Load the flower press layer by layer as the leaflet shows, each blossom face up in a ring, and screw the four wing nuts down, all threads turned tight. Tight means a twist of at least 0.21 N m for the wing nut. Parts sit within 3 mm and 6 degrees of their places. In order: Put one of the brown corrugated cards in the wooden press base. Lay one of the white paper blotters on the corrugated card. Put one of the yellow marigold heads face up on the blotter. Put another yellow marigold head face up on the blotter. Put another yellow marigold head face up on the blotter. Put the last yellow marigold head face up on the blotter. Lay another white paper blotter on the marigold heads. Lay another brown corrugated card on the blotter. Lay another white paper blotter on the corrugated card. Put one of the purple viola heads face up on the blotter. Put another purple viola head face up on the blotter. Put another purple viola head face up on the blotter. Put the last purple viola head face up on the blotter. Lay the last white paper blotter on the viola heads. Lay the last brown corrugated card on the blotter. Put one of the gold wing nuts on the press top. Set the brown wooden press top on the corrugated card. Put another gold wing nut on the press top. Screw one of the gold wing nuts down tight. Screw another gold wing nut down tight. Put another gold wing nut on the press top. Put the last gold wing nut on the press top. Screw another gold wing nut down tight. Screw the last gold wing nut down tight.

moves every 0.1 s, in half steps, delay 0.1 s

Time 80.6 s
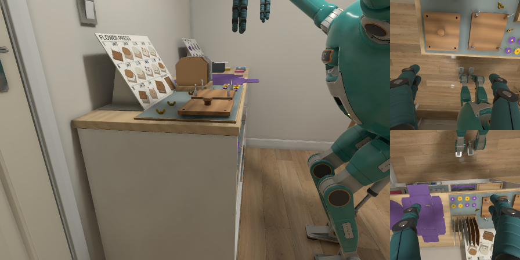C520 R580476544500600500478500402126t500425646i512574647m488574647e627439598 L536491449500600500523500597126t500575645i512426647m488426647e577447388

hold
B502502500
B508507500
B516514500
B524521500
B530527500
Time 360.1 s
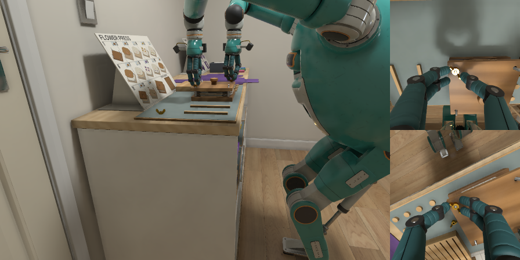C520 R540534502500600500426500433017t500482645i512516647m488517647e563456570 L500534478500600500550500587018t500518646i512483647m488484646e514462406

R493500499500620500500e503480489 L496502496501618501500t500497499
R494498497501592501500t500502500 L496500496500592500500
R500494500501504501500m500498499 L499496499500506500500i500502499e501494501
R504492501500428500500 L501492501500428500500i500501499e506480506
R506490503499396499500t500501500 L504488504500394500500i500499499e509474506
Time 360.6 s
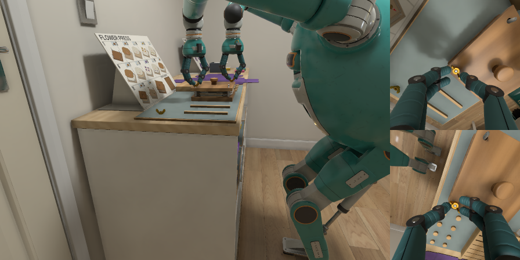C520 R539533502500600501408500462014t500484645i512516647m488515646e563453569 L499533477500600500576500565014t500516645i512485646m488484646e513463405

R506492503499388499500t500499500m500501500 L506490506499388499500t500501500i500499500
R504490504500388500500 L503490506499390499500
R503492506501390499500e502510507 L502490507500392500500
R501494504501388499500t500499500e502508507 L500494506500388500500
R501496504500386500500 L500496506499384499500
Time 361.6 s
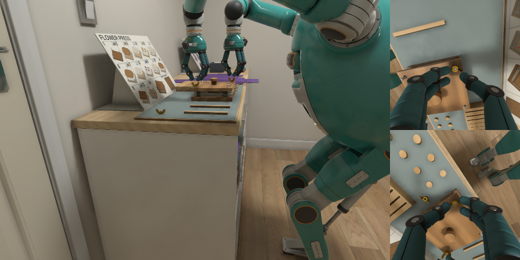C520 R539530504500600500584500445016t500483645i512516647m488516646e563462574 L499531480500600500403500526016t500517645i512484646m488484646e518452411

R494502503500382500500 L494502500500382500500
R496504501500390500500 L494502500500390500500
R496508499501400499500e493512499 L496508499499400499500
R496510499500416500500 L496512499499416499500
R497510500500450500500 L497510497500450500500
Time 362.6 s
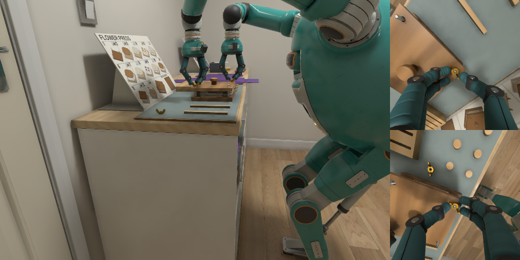C520 R539534504500600500600500499017t500482645i512516647m488517646e562467574 L498534480500600500404500470017t500518645i512484646m488484646e519450413

R507502498500618500500 L506500500500618500500
R506500497501620501500t500501500e503482497 L507500498500618500500t500499500
R506500497501620501500 L506500497500618500500
R504500496500620500500e501484493 L504500496500618500500
R503500494499620501500t500502500m500499500 L503500494501618499500i500501500e493516487
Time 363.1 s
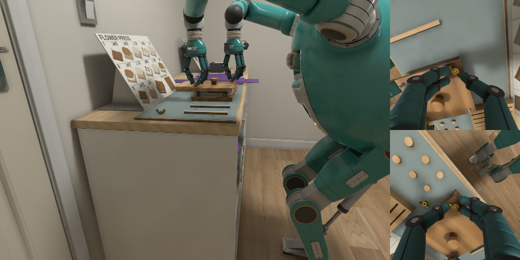C520 R540534504500600500542500409017t500482646i512516647m488517646e563462573 L500534479500600500431500573017t500518646i512483647m488484646e516457410

R501500493499618501500 L503500494503620500500t500498500
R498500493500618500500t500502500m500498500 L501500493501620501500
R497500494500620500500e498484490 L498502493500618500500
R497500494499620501500t500503499 L497502494500618500500t500498499
R496500496499618501500e501482490 L497500494501618501500e496516490
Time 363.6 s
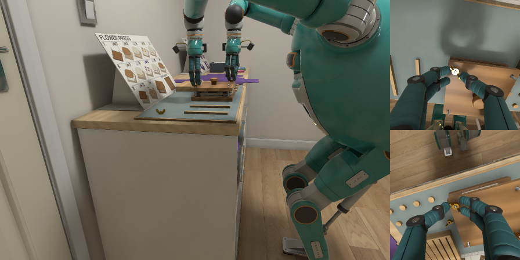C520 R540534502500600500437500423017t500482646i512516647m488517647e563458571 L500534478500600500536500593017t500518646i512483647m488484646e514462406

R494500497500618500500m500498500 L497500494501620501500t500498499i500502500
R494500497500618500500 L496500496500620500500
R494500500500592500500e501488493 L496500496500592500500
R497500500500546500500 L497500497500544500500
Rm500498499
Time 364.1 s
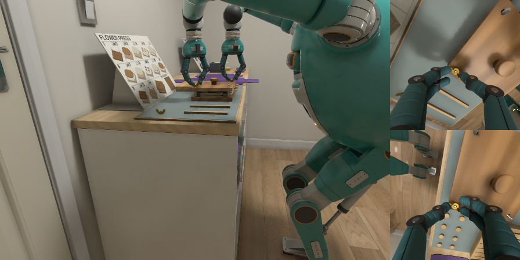C520 R539534501500600500400500498015t500483646i512516647m488516647e563455569 L499534477500600500594500533016t500518646i512485647m488484646e513466404

Rt500501499 L500500500t500497499i500499500
hold
R500498500500476500500 L500498500500476500500
R503494500500432500500 L503494500500432500500e506482500
R506490500500402500500m500499500 L506490503500402500500t500498499
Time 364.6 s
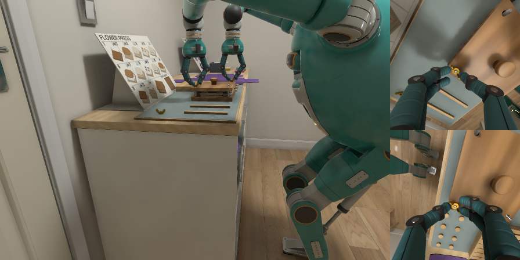C520 R539533501500600500403500475014t500484645i512516647m488515646e563456569 L499534477500600500584500554015t500516645i512484647m488484646e513465405

R504490501500394500500t500499501m500501500e501506504 L506490506500394500500
R503492503500392500500e503506506 L503490506499392499500t500501501
R504490504500390500500e503510508 L501490504499390499500t500502501e510474510
R504490504501388499500e502512510 L502490507500388500500e510474510
R503494506501384499500e500514508 L502494507500386500500e509476511
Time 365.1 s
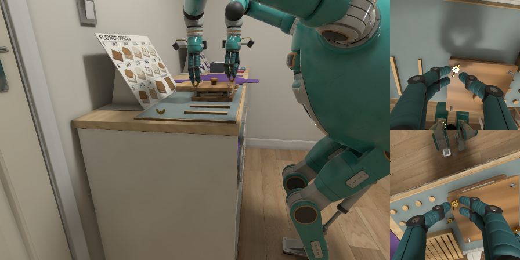C520 R540531502500600500472500404016t500483646i512516647m488516646e563458572 L500531478500600500497500600015t500516645i512484647m488484646e515458407

R500498506501382499500 L500498506499382499500
R497500506500382500500e500516508 L497498506499382499500
R497502506499382499500 L496502504500382500500
R499500504500382500500 L494500503499382501500e512476514
R497500503500380500500 L494500503499382499500
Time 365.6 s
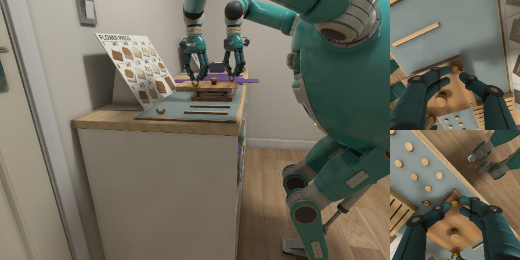C520 R540530504500600500573500432016t500483646i512516647m488516646e563463574 L499531479500600500409500541015t500517646i512484647m488484646e518453410

R494500503501380499500e496512501 L494500503499382499500
R494502503501382499500 L494504500500382500500
R494506500500392500500 L496504499499390501500e514476514
R496510499500400500500 L496508499500400500500
R497510500500426500500 L496510499500426500500
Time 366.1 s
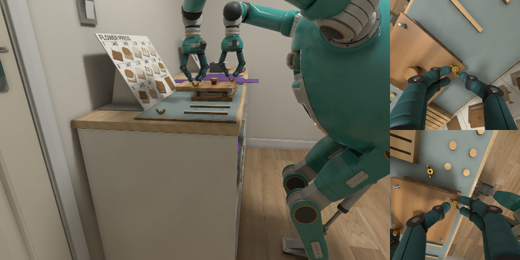C520 R538532504500600500595500530016t500483646i512516647m488516646e562468575 L498532480500600500419500441015t500517646i512484647m488484646e521447414

R497512500500464500500 L499512499500464500500
R499512499500496500500 L500510500500496500500
R503508500500546500500e503490500 L503508500500546500500
R504504501500592500500e504486499 L504506501500592500500
R506500500500614500500 L504502501500614500500
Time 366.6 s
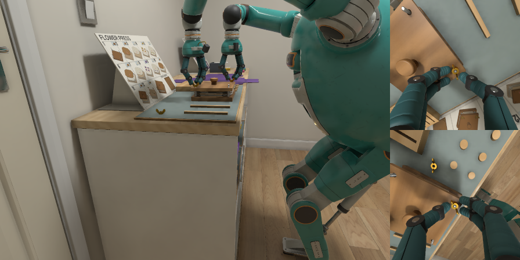C520 R538534504500600500599500512016t500483646i512516647m488516646e562468575 L498534479500600500409500458015t500517646i512484647m488484646e520450414

R507500498500618500500e504486499 L504500501500618500500e489520489
R506500497501618501500 L506500500501618501500
R506500497501618501500 L507500498501620501500
R504500496499618501500t500501499e503484494 L506500497501620499500i500501499
R504500496499620501500 L504500496500618500500
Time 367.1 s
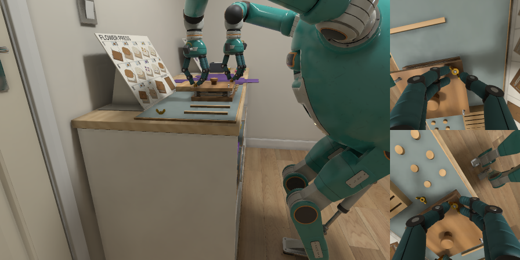C520 R540534503500600500555500416017t500482646i512516647m488516646e562464574 L500534479500600500423500563017t500518646i512483647m488484646e516456410

R501500496500620500500e500482492 L503500494501618501500i500502499e493516490
R500500494500620500500t500502499 L503500494500618500500
R500500494500620500500 L501500493500618500500t500499499
R500500494500618500500e500484492 L500500494501620501500
R497500494499618501500 L500500494501620501500e494516489
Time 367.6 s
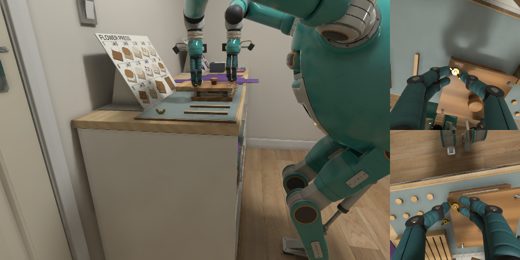C520 R540534502500600500448500415016t500483645i512516647m488516646e562460571 L500534478500600500523500597017t500518646i512484646m488484646e514461406

R496500496499618501500m500499500 L497500494500618500500
R494500497500618500500 L496500496500618500500
R494500497500608500500t500502500e501484490 L494500497500608500500t500496499i500503499m500502500e494514492
R499496499500534500500 L497496497500534500500t500493498i500505499m500504499
R503492500500446500500 L503492500500446500500m500504499
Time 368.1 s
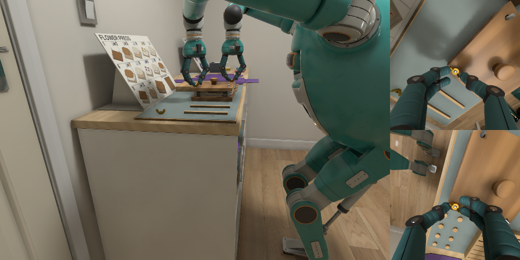C520 R539534501500600500401500483016t500483645i512516647m488516647e562457569 L499534477500600500589500546014t500516645i512485646m488485646e513465405

R504490501500402500500 L503490503500402500500t500496498i500502499m500502499
R504490501500392500500t500499500e503508508 L504490504499392499500t500503501i500497501m500497501e507476510
R504490504500392500500e504504507 L503490506499390499500t500505502e510472510
R504490504500390500500e503508508 L503490506500388500500e510474510
R503492506501386499500e502514510 L502494507500388500500e509478508
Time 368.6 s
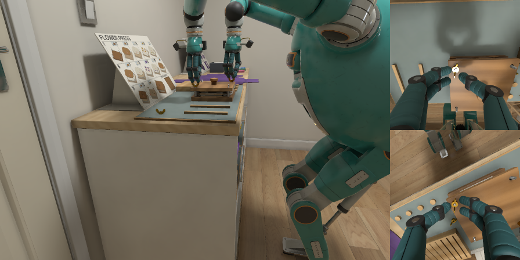C520 R540531502500600500459500409015t500483645i512516647m488516647e563459572 L500531478500600500509500600015t500517645i512485646m488484646e515459407

R500496506501382499500e500514508 L500496506500384500500
R499500507501382499500 L497498506499382499500
R497500506500382500500 L497498506499382499500
R499500504499382499500e500516508 L496500504499382499500e512478514
R499500504500382500500 L494500503499382501500
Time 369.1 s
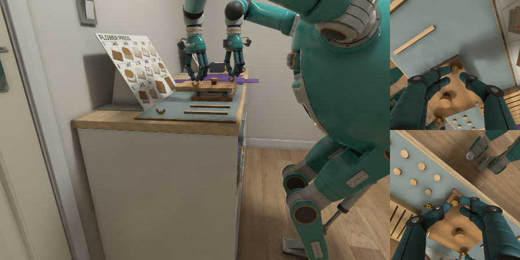C520 R540531504500600500564500423016t500483645i512516647m488516647e563464574 L499531479500600500415500553015t500517645i512485647m488484646e518453410

R496500504500382500500 L494500503499382501500
R494502503501382499500e494514500 L496502501500382500500
R494504500501386499500 L494504500499386499500
R496506499500394500500 L494506497499396499500
R494510500500406500500e496514501 L496510499500406500500e512482514
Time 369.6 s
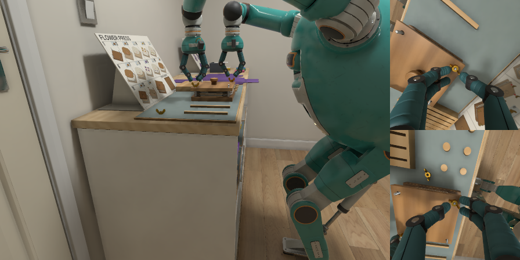C520 R539531504500600500598500520016t500483645i512516647m488516647e562469575 L498532479500600500413500451015t500517645i512485647m488484646e520448414

R497512500500442500500 L499510499500440500500
R500512500500478500500 L500512500
R500510500500514500500 L500512500500516500500
R503506500500564500500 L501506501501564501500
R506504500500604500500e506486503 L506504500500602500500
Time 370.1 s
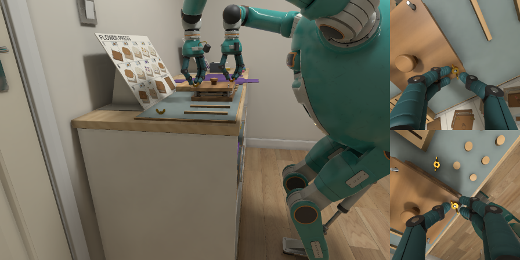C520 R538534504500600500597500525016t500483645i512516647m488516647e561470575 L498534480500600500416500446015t500517645i512485647m488484646e520448414

R506502500499618501500 L506502500500618500500
R506500500501618501500 L506500500501618501500e488520486
R506500497500618500500 L506500500501618501500
R504500496500618500500e501484496 L506500497500618500500
R504500496500620500500t500501500 L504500496500618500500
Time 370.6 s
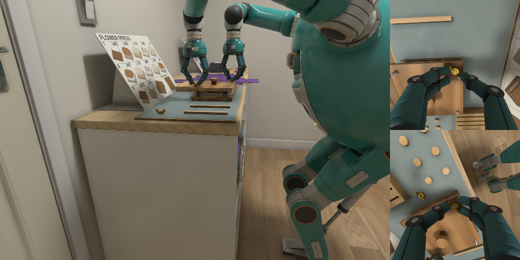C520 R540534504500600500565500424017t500482645i512516647m488516647e562466574 L499535479500600500415500552017t500518646i512483647m488484646e517455411

R503500494500620500500 L504500496500618500500e493516487
R501500496500618500500 L503500494500620500500t500498499
R500500494500618500500t500502500e500482492 L503500494501620499500
R498500493500618500500 L500500494501618499500
R497500494501618501500 L498500493501618501500e493518490
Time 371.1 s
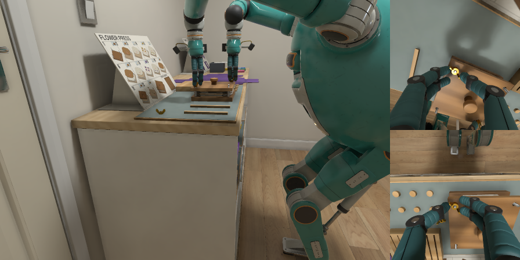C520 R540534502500600500460500408017t500482646i512516647m488516647e562462572 L500535478500600500510500600017t500518645i512483647m488484646e514461407

R497500494500620503500 L497500494501618501500i500502499
R496500496499620501500t500502499e501484493 L497500494501618501500
R494500497499618501500 L496500496500618500500
R494500497500600500500 L494500497500600500500
R497500500500554500500 L497500497501556499500
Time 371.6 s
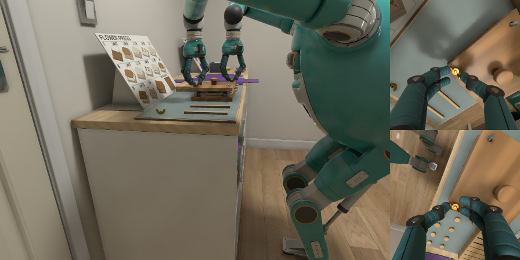C520 R539534501500600500400500491016t500483646i512516647m488516647e561459570 L499535477500600500592500540016t500518645i512484646m488484646e513466405

R499500501500516500500 Lt500498500
R500500500
hold
R500498500500482500500 L500500500499482501500t500497499i500501500e504486504
R503494500500442500500e503500503 L501496501499442501500i500500501
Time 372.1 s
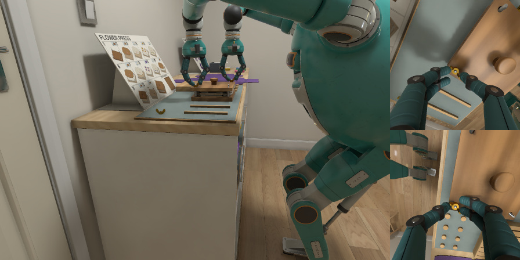C520 R539534501500600500400500493016t500483645i512516647m488516647e562459570 L499535477500600500593500538016t500517646i512485646m488484646e513465405

R504490501500408500500 L504490501500406500500i500499500
R504488501500392500500t500499500 L506488503500392500500t500499500
R504490501500388500500e503508508 L503490506499390499500t500501500
R504492504501390499500e502508507 L502490507499390499500t500502500
R503492506501392499500e502510507 L501490504500390500500
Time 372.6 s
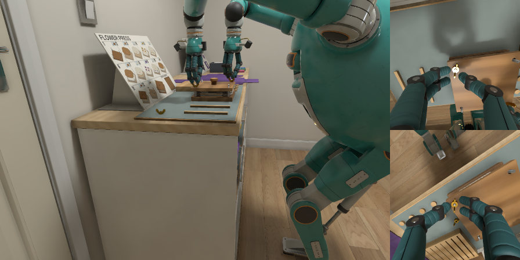C520 R540531502500600500450500414016t500483645i512516647m488516647e562461572 L500532478500600500521500598015t500516645i512484646m488484646e515460406

R501494504500388497500e503510511 L503494506500388500500
R501496504499384499500 L500498506500384500500
R499500507500382500500 L497500506499384499500e510478515
R499500507500382500500 L496500507499382499500
R497500506500382500500e500510503 L496498504500382500500
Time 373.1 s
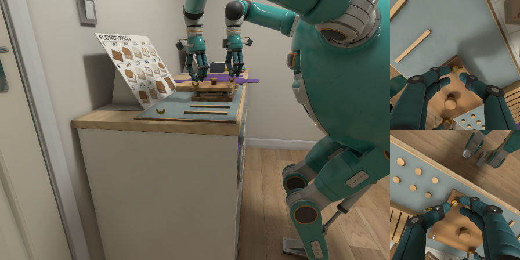C520 R540531504500600500553500415016t500483645i512516647m488516647e563465574 L500531479500600500423500564016t500517645i512484646m488484646e517454410

R494500503500380500500 L494500503500382500500
R496500501500380500500 L494502500499382499500
R496502501500382500500e494516500 L494502500499382499500e514476517
R494506500500392500500 L494504500499390499500
R494508500500402500500 L496506499499402501500
